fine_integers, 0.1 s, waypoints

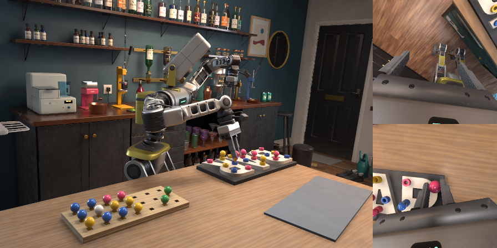R 453 -317 123, 36 -9 -93, -23 -97 0, 24. L 314 254 284, 0 0 -100, 0 -100 0, 110. Base. Camera 619 -1512 473, -30 93 -20, 95 31 6
45284,-31733,12308,30221,-3461,5809,2448,31393,25402,28432,-31411,-8,-13,11000,0,0,0

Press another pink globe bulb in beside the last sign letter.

47581,-27114,12155,30620,-1477,5948,1555,31422,25316,28405,-31418,-8,-6,11000,-1,2,1
